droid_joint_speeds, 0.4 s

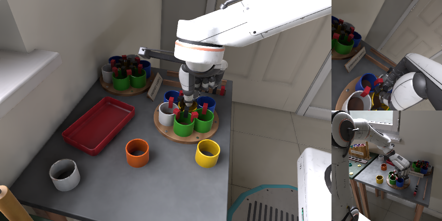R joints -11 8 113 -67 84 91, 544 -56 62, 0 -6 -100, 9 -99 6, 0, tips 22 51 175, 23 82 176, 9 62 98, -14 57 88, -30 57 79. Torso joints 309. Base. Camera 432 476 493, 25 -70 -67, -93 -37 5

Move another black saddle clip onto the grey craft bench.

[0.00, -0.01, -0.02, 0.00, 0.03, -0.03, 1.00, 0.000, 0.000, 0.000, 0.000, 0.000, 0.000, 0.001, 0.001, -0.012, 0.001, 0.003, -0.012, -0.002, 0.004, -0.009, 0.000, 0.000, 0.000, 0.000]
